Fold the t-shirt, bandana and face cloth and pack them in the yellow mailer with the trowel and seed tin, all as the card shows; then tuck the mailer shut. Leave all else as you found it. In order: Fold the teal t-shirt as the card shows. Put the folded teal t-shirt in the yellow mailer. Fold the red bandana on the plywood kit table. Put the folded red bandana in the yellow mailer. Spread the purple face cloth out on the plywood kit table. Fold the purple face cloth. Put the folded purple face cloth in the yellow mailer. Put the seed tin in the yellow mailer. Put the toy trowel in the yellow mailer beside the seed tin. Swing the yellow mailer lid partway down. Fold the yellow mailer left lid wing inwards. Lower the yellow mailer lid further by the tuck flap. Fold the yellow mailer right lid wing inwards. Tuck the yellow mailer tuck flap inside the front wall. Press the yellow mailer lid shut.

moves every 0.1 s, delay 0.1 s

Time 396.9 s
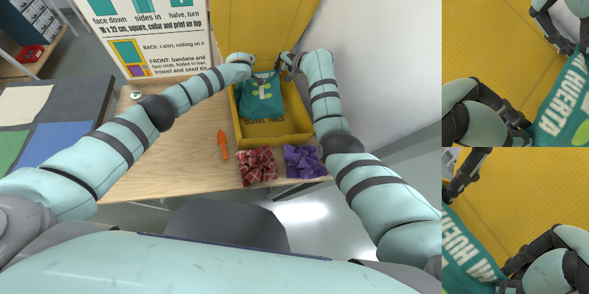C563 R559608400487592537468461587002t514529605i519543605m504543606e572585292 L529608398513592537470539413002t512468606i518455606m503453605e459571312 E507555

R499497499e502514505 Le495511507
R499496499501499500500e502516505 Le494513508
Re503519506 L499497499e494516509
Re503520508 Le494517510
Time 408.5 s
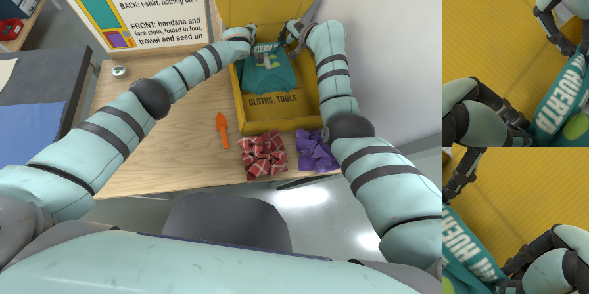C569 R556601402483588545469452582002t514529605i519543605m504543606e571579291 L526601399515588545470548417001t512468606i518455606m503453605e457569309 E507555

R499479493498500499500 L500479493499500501500
R500478491498500499500 L500479491498500501500e497490504
R500477490498500499500 L500478490497500501500
R500478490497500499500 L500478490497500501500
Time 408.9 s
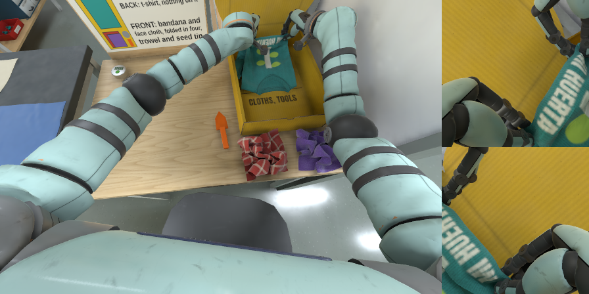C569 R557592399484589543469455584002t514529605i519543605m504543606e572580290 L526592396515589543470545416001t512468606i518455606m503453605e455566311 E507555

R500479490497500499500 L500478490497500501500
R500479489497499499500 L500480490
R500481489 L500481489498500501500
R500483490498500499500 L500483489497500501500
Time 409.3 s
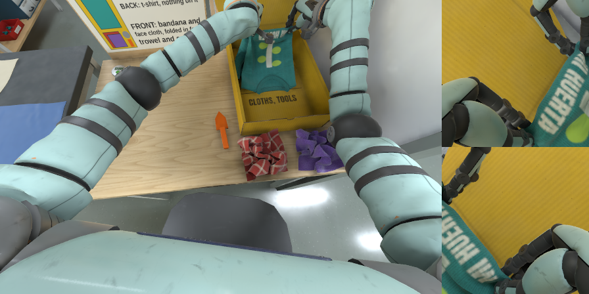C569 R557583395486591538468459585002t514529605i519543605m504543606e574579291 L527583392513591539469541414001t512468606i518455606m503453605e453563312 E507555

R500485490498500499500 L501485490
R500488492498500500500 L500488492499500500500
R500491494 L500491494499500500500
R499494496 L500494496
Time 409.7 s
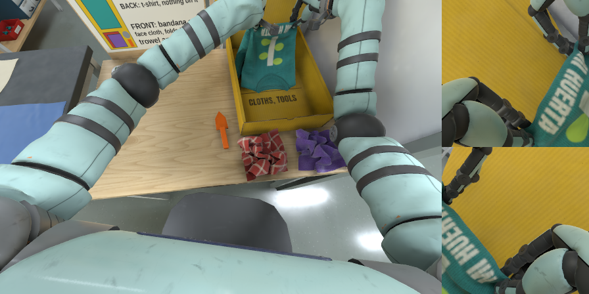C569 R557578392486592536468461586002t514529605i519543605m504543606e575578291 L527578389513592537469539413001t512468606i518455606m503453605e452562313 E507555

R499497497500500499500
hold
hold
hold
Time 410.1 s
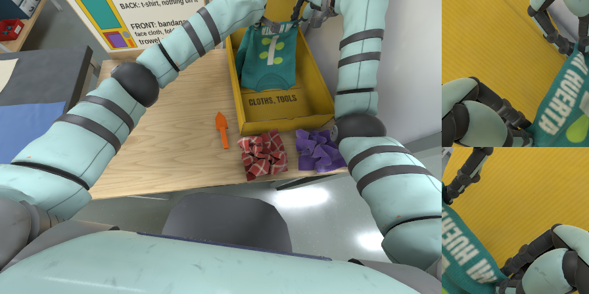C569 R557576391487593536468462587002t514529605i519543605m504543606e575578291 L527576388513593536469538413001t512468606i518455606m503453605e453561313 E507555

hold
R500498499
R500498500
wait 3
R499499498 L499499499
R499500498e496496500 L499500499e502494499
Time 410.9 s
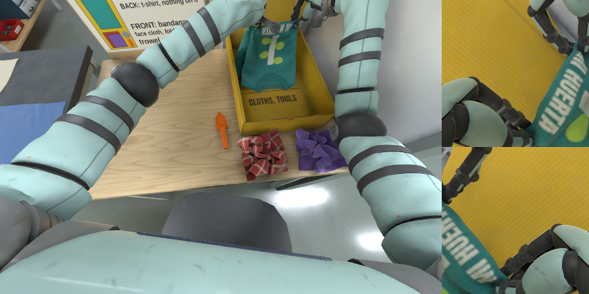C569 R558576391487593536468462587002t514529605i519543605m504543606e575578291 L527576388513593536469538413001t512468606i518455606m503453605e453561313 E507555

Re496491498 Le502491497
R499499499500500500500e497487497 Le504489494
Re497485496 L499500498499500500500e505488493
Re497482495 Le506485491
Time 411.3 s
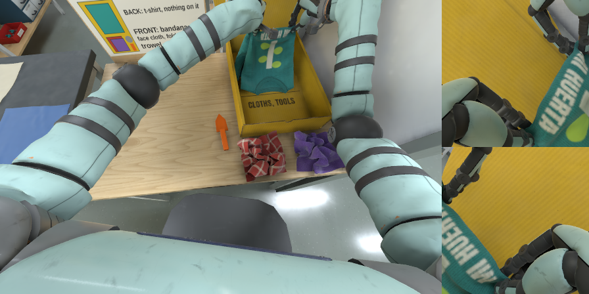C568 R558580393487593535468462587002t514529605i519543605m504543606e574579291 L527580390512593536469538413001t512468606i518455606m503453605e453562313 E507555

Re497479494 L499500498e507484490
Re496476494 Le508482489
Re496475494 Le509481489
Re496474495 Le510480489
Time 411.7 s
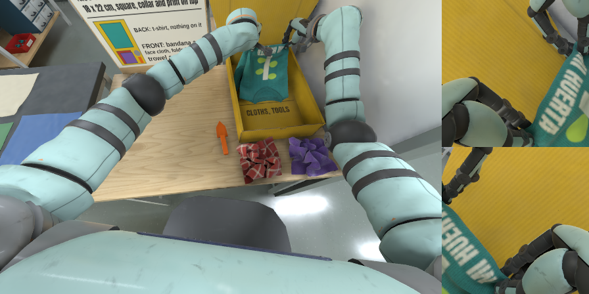C566 R558589398487593535468462587002t514529605i519543605m504543606e573580293 L528589395512593535469537413001t512468606i518455606m503453605e455564314 E507555

R499499498e495473496 Le512480489
Re495472497 Le513480489
Re495471498 Le514479489
R500498498e495472499 L499498498e515480490
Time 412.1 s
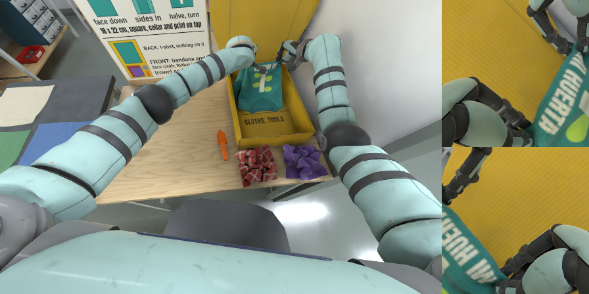C563 R559600403487593535468462587002t514529605i519543605m504543606e572579296 L529600400512593535469537413001t512468606i518455606m503453605e460566315 E507555

Re495475500 L499497498e515483491
R499497498e496478501 Le514486492
Re497482502 Le511489494
L499497498
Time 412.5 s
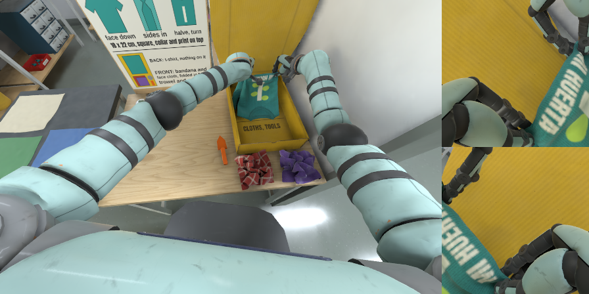C561 R560608407487593535468462587002t514529605i519543605m504543606e571577299 L529608404512593535469537413001t512468606i518455606m503453605e465567314 E507555

Re498492502 Le506496498
hold
hold
hold
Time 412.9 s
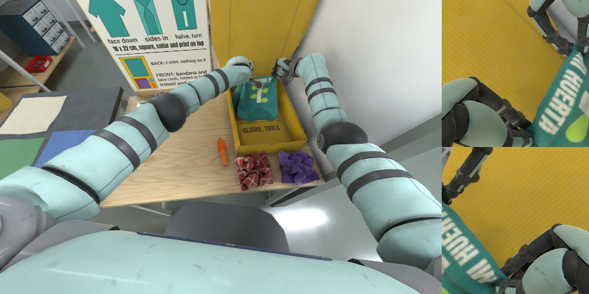C561 R560610408487593535468462587002t514529605i519542605m504543606e571576299 L530610405513593535469537413001t512468606i518455606m503453605e467566314 E507555

R499496497
hold
R499496497 L498496497
R499493496499500500500 L498493495
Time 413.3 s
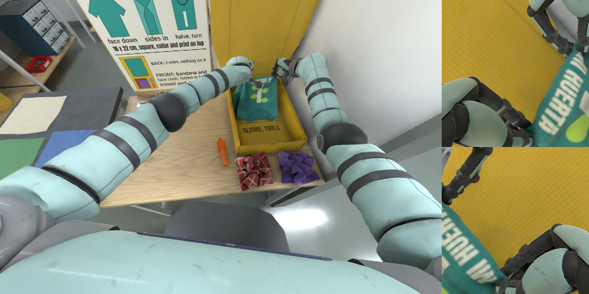C561 R560610407487593535468462587002t514529605i519543605m504543606e571577299 L530610405512593535469537413001t512468606i518455606m503453605e467566314 E507555

R499490493 L499490493499500501500
R499486491498500499500 L499487491498500501500
R500484489497500498500 L499484489497500501500
R500482487497500498500 L499482488496500501500
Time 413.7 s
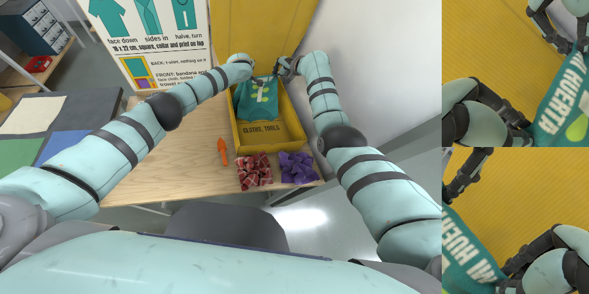C561 R560606405487593533468464588002t514529605i519542605m504543606e572579298 L529606403511593534469536412001t512468606i518455606m503453605e464567315 E507555

R500479487496500499500 L499479487496500501500
R500478486495500499500 L500478485496500501500
R500477485496500498500 L500477485496500502500
R500476484496499498500 L501476484496500502500
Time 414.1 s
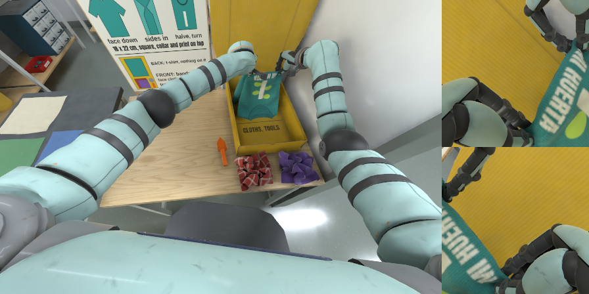C561 R560599400490596528467471590002t514529605i519542605m504543606e574581297 L530599397510596528468530410001t512468606i518455606m503453605e460566316 E507555

R500475484495499498500 L501476483495500502500
R500476484495500499500 L501476484495500501500
R500477484496500499500 L501477485496500501500
R500478484496500498500 L500478485496500502500e500489502
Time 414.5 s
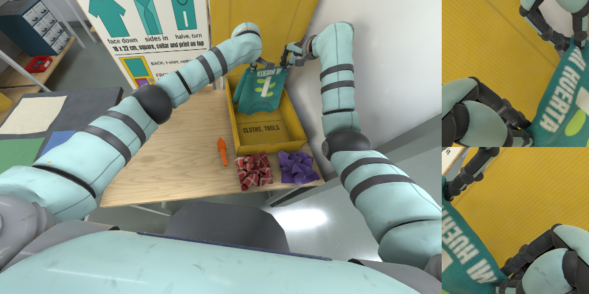C561 R561590394492597522466477591002t514529605i519542605m504543606e575580297 L530590391507597522467523408001t512468606i518455606m503453605e458563318 E507555

R501479485496500498500 L500479485496500501500
R501481487497500499500 L500482487497500501500
R500484489497500499500 L501484488498500501500
R500487491 L500487490498500501500
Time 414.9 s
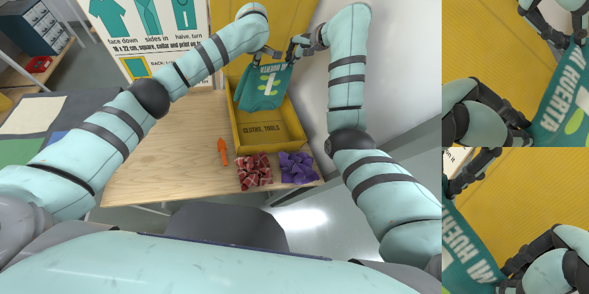C561 R561581388494598517466482592002t514529605i519542605m504543606e576579297 L531581385506598517467518407001t512469606i518456606m503453605e458560319 E507555

R500489492498500500500 L500490492498500501500
R499493495 L499493495
hold
hold
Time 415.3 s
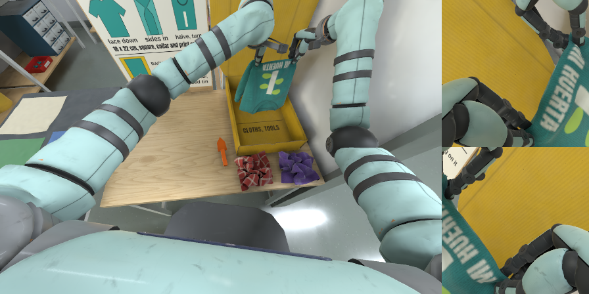C561 R562577384495599513466486593002t514529605i519542605m504543606e577578298 L531577382504599514467515407001t512469606i518456606m503453605e459558319 E507555

hold
hold
hold
R499497498
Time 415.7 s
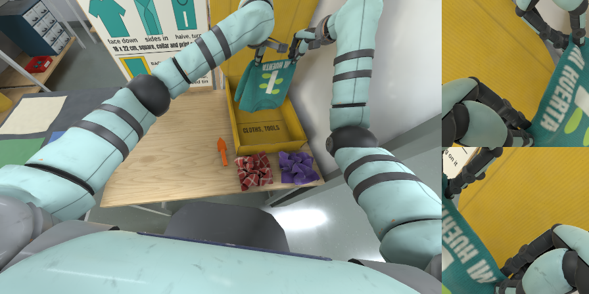C561 R562577384495599513466486593002t514529605i519542605m504543606e577578298 L531577381504599514467514407001t512469606i518456606m503453605e459558319 E507555

hold
hold
hold
hold
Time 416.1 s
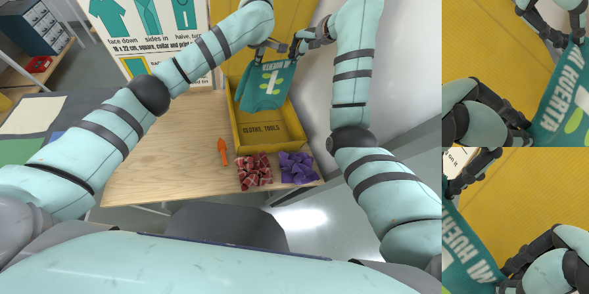C561 R562577384495599513466486593002t514529605i519542605m504543606e577578298 L531577382504599514467514407001t512469606i518456606m503453605e459558319 E507555

hold
hold
hold
hold
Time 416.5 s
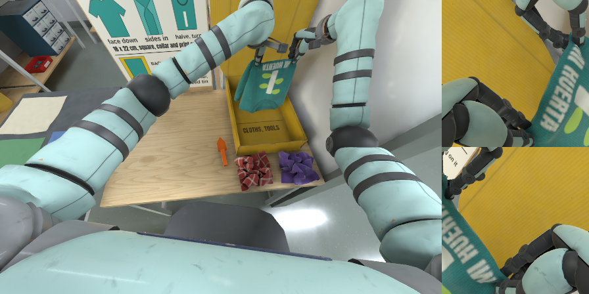C561 R562577384495599513466486593002t514529605i519542605m504543606e577578298 L531577382504599514467514407001t512469606i518456606m503453605e459558319 E507555

hold
hold
hold
hold
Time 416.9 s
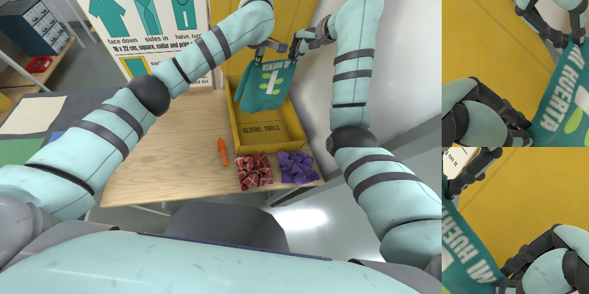C561 R562577384495599513466486593002t514529605i519542605m504543606e577578298 L531577382504599514467514407001t512469606i518456606m503453605e459558319 E507555

hold
hold
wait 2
R499497499 L499497499
R499490498e503489499 L499491498e505496496
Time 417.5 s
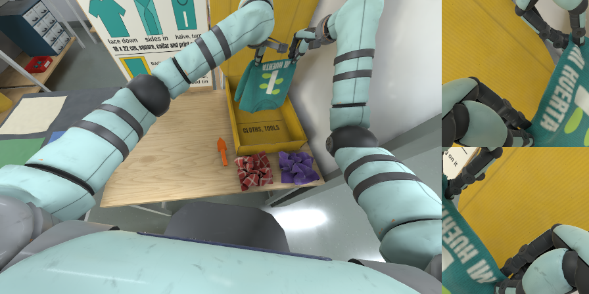C561 R562577384495599513466486593002t514529605i519542605m504543606e577578298 L531577382504599514467514407001t512469606i518456606m503453605e459558319 E507555

R499481498e507477497 L499481498e508491492
R499474497e508470496 L499474497e510485490
R499472497e507468497 L499472497e511483490
R500477498e504471497 L499477498e509483491
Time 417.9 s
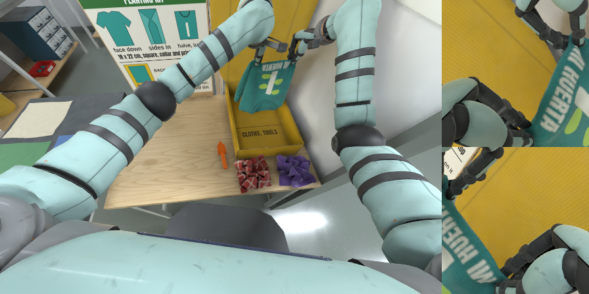C560 R562575387495599513466486593002t514529605i519542605m504543606e579576299 L531575384504599514467514407001t512469606i518456606m503453605e462561319 E507555

R499481499e502474497 L499482499e507483492
R499483500e502475497 L499483500e507484492
R499483500e503475497 L499483500e509485491
R499488499e504478496 L499488499e509488490
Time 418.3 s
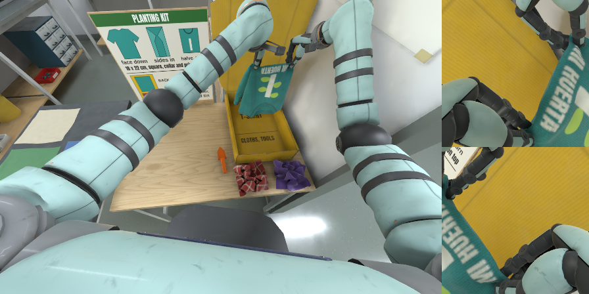C558 R562575390495599513466486593002t514529605i519542605m504543606e582573301 L532575387504599514467514407001t512469606i518456606m503453605e466563318 E507555

Re503486497 L499495499e507495493
Le504500496
hold
R499498500
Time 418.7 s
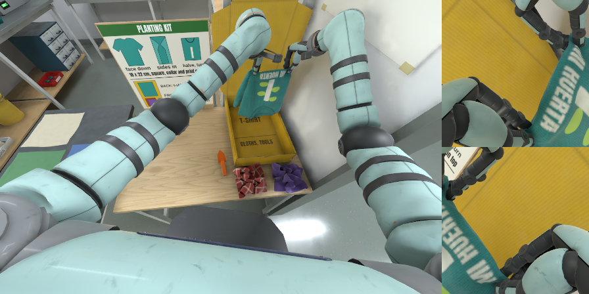C557 R562579392495599513466486593002t514529605i519542605m504543606e583572301 L532579389504599514467514407001t512469606i518456606m503453605e469565317 E507555

hold
L498497498
B500502506
B501506520
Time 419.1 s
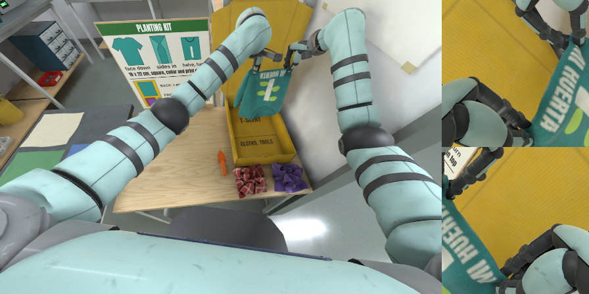C558 R562579392495599513466486593002t514529605i519542605m504543606e583572301 L532579389504599514467514407001t512469606i518456606m503453605e469565317 E507555

B502512538
B503517550
B503518554
B502516548
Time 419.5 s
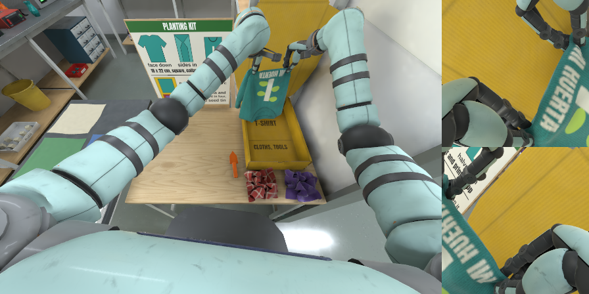C557 R561579392494599513466486593002t514529605i519542605m504543606e581572302 L531578389504599514467514407001t512469606i518456606m503453605e466565317 E507555

B502512536
B501506518
hold
hold
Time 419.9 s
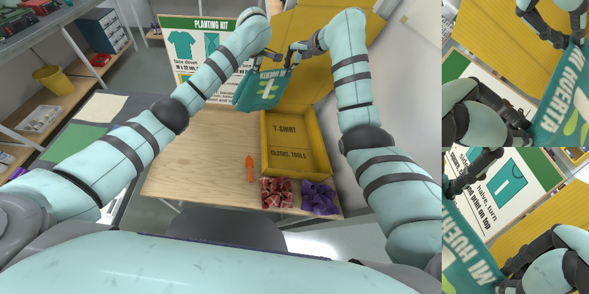C558 R563578391496599513466486593002t514529605i519542605m504543606e586572300 L533578388505599514467514407001t512469606i518456606m503453605e471565316 E507555

hold
hold
hold
hold
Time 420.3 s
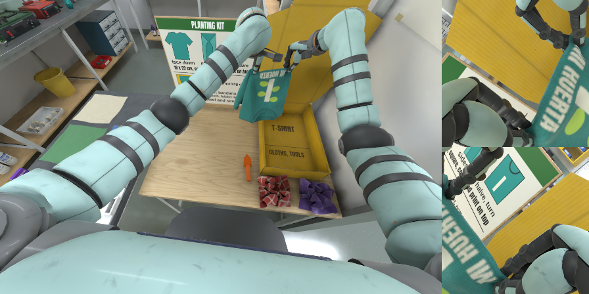C557 R562579392495599513466486593002t514529605i519542605m504543606e583572301 L532579389504599514467514407001t512469606i518456606m503453605e468565317 E507555

hold
hold
hold
hold
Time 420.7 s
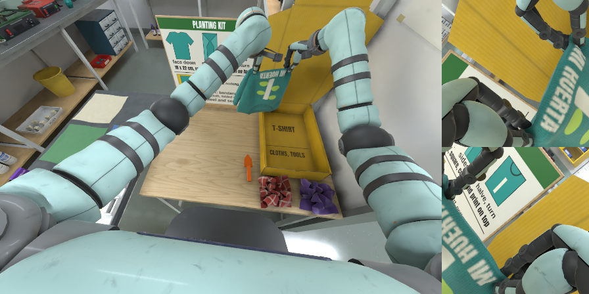C557 R562578392495599513466486593002t514529605i519542605m504543606e584572301 L532578389504599514467514407001t512469606i518456606m503453605e469565317 E507555

hold
hold
hold
R494498499 L494498499
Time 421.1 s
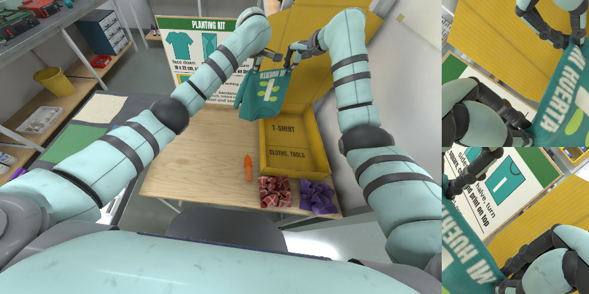C557 R562578392495599513466486593002t514529605i519542605m504543606e583572301 L532578389504599514467514407001t512469606i518456606m503453605e469565317 E507555

R490498500501501500500 L489498500501501500500
R486498500502502500500 L486499502501502499500e486503504
R483499500 L484500502501502499500e481501506
R481500501501502501500 L481500503502502499500e477500507
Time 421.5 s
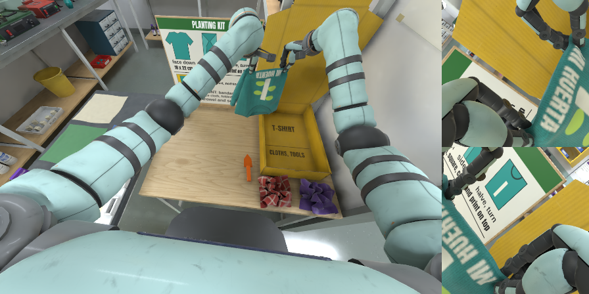C557 R559578392495599515467485593002t514529605i519542605m504543606e581573301 L529579390505599515465515407001t512469606i518456606m503453605e465567318 E507555

R480500502502503501500 L480500503502502499500e476500506
R479501502502502500500 L479501503501503499500
R479502501502502500500 L478502504501503499500
R478502501503503501500 L477503504502503499500
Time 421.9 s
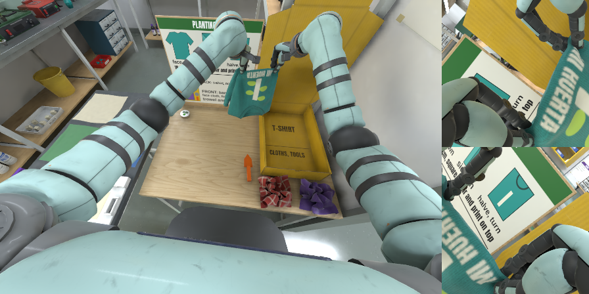C557 R550580394495598517471482594002t514529605i519542605m504543606e578574302 L519580392507598517462519409001t512469606i518456606m503453605e455568320 E507555

R477503502503503501500 L477503505502503499500e485512497
R477505502503503501500 L477505505502503499500e484511497
R478506501503504501500 L477506505502503499500
R477507501503503501500 L477506505503503498500
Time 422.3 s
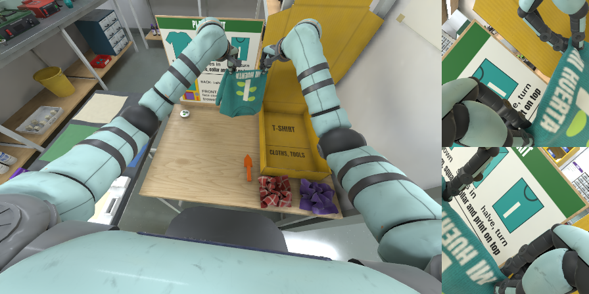C557 R540582395494597522476478594002t514529605i519542605m504543606e573576302 L509582395509598520458522412001t512469606i518456606m503453605e447573319 E507555

R477508501503503501500 L477508505503503498500
R477511501503503501500e493501500 L477511506503503499500
R478514501504503501500e496501500 L477514507503503499500
R480518501504503500500e498500500 L478517506503503498500
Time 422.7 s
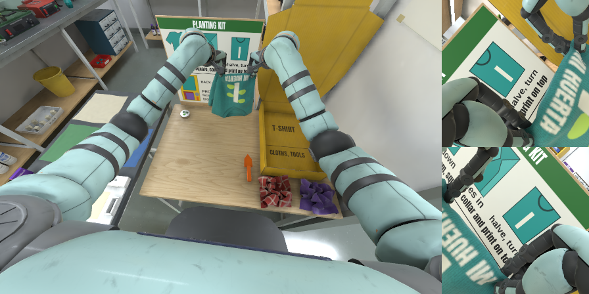C557 R530587397494596527481473594002t514529605i519542605m504543606e568579302 L499587398513596524454527415001t512469606i518456606m503453605e438577317 E507555

R481520501503503501500e496501500 L481520505503503498500
R485520501503502501500e496502500 L484520504503503498500
R489520500503502501500e499502499 L488520503503502498500
R494519499503502501500e499504498 L493519501503502499500
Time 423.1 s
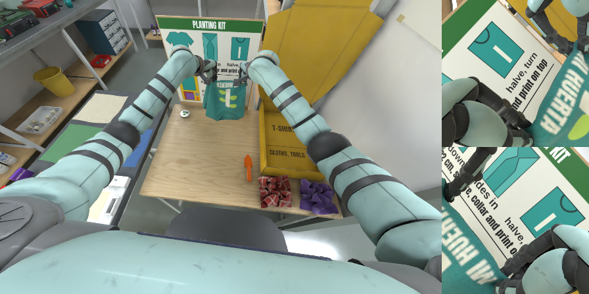C557 R522596398495595531484469594002t514529605i519542605m504543606e567580302 L492595401516595527452531418001t512469606i518456606m503453605e431582314 E507555

R498518498503501500500 L498518499502502499500
R500517498 L500518499502501499500
R501517498502500501500 L501517499502500499500
R501515498 L500516498
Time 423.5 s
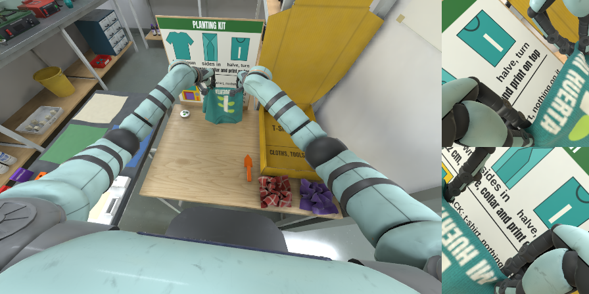C557 R520606398495594535486465593002t514529605i519542605m504543606e567583300 L490606402519593530450536421001t512468606i518456606m503453605e430587311 E507555

R501513498501500500500 L500514498501500500500
R500512498501500500500 L500511498
R500509498 L501509498501500499500
R500504499501500500500 L501505498
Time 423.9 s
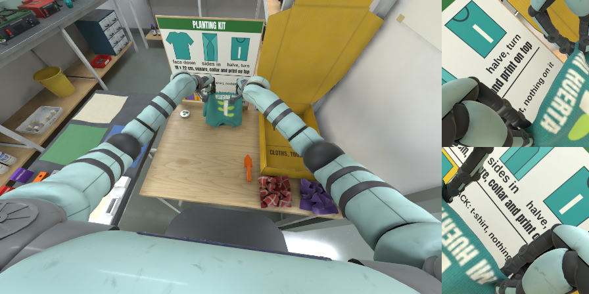C557 R520612398495593536487463592002t514529605i519542605m504543606e566586298 L490612402519593531451537421001t512468606i518456606m503453605e430589309 E507555

hold
hold
R501498498
hold
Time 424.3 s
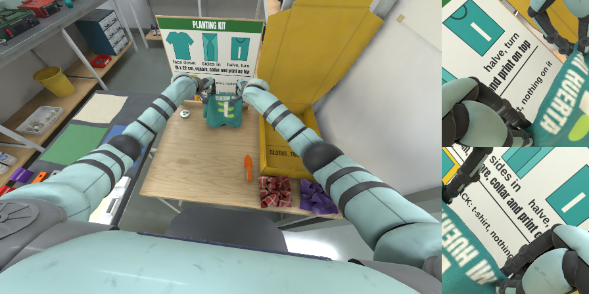C557 R520613398495593537487463592002t514529605i519542605m504543606e566586298 L490613402520593532451537421001t512468606i518456606m503453605e430590308 E507555

hold
L501497499
hold
hold
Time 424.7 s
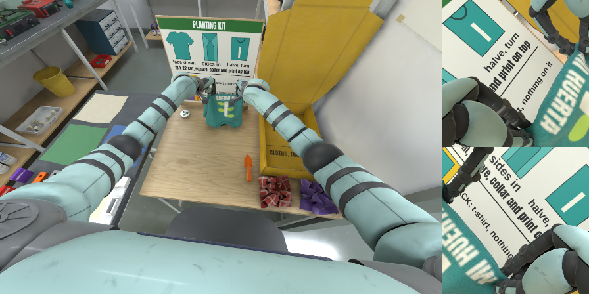C557 R520613398495593537487463592002t514529605i519542605m504543606e566586298 L490613402520593532451537421001t512468606i518456606m503453605e430590308 E507555

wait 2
R500500496 L500500496
R499501493499500500500 L500501493500500501500
R499502491 L499502491499500501500
R499503490499500500500 L499503490
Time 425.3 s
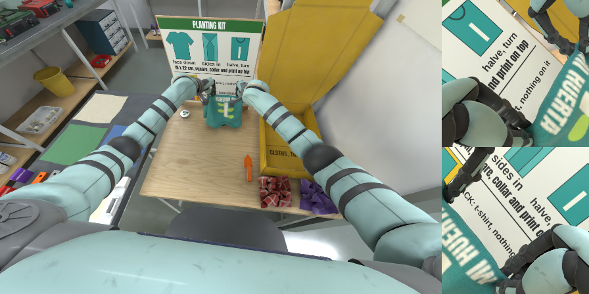C557 R520614397495593536487463592002t514529605i519542605m504543606e566587297 L490614400519593531451537421001t512468606i518456606m503453605e430591308 E507555

R500504488498500500500 L499504489499500501500
R499504487498500500500 L499504487498500501500
R499505487498500500500 L499505486498500501500
R499507486498500500500 L499506486498500501500
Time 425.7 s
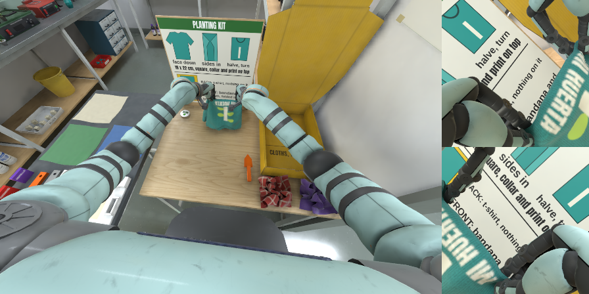C557 R520617392495594534487466593002t514529605i519542605m504543606e568591295 L490617396518594529450534420001t512468606i518456606m503453605e428594305 E507555

R499507485498500499500 L499507485498500501500
R498508485497500499500 L499508485498500502500
R498509484497500500500e503506494 L499509484498500502500
R499510483497500500500e504507493 L499509483497500501500
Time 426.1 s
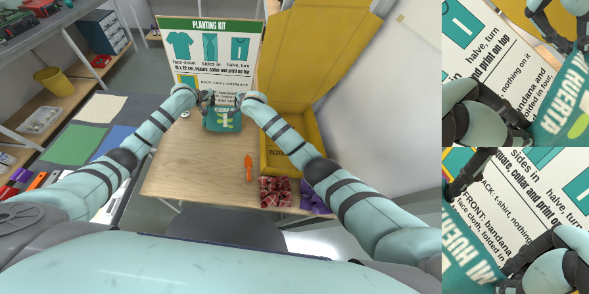C557 R519620387496595531486469594002t514529605i519542605m504543606e568595291 L489620390516595527450531419001t512469606i518456606m503453605e426597302 E507555

R499509483497500500500e502509492 L499510482497500501500
R498511482497500499500e501510491 L498511482498500502500
R498512482497500499500e501509491 L498511482498500502500
R498512482497500500500e502508491 L498512482497500502500
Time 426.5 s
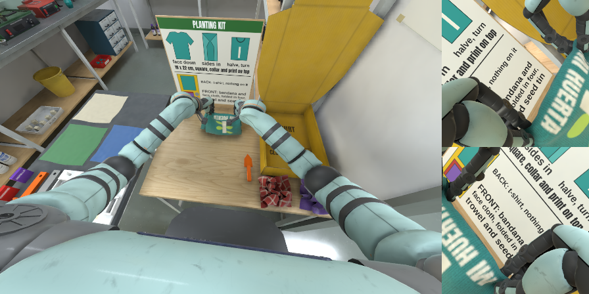C557 R518626378496596526486474596002t514529605i519542605m504543606e570599287 L488626382514596523449527418001t512469606i518456606m503453605e424601297 E507555

R498513482497500500500e505506493 L499513482497500501500
R499513482497500500500e505505494 L499514482497501501500
R499514483497500499500e505503494 L499515483497501502500
R498515484497500499500e504503494 L499514484498500502500
